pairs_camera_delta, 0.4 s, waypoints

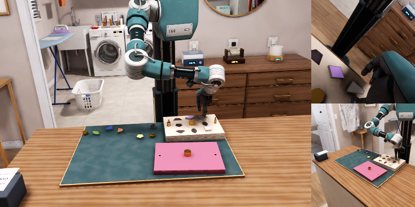R 212 35 1264, 3 92 38, -19 -37 91, 30, tips 15 16 124, 15 78 126, 7 43 74, -10 40 66, -21 39 59. Base. Camera 1495, -4 -92 -39

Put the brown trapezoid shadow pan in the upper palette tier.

position x=-97 y=-12 z=-19 rotation rx=+1.0 ry=+23.0 rz=+9.4 thumb thumb_x=+0 thumb_y=+0 thumb_z=+0 index index_x=+0 index_y=+1 index_z=+0 middle middle_x=+0 middle_y=+0 middle_z=+0 ring ring_x=+0 ring_y=+0 ring_z=+0 little little_x=+0 little_y=+0 little_z=+0 | base forward=+0 left=+0 turn_left=+0.0
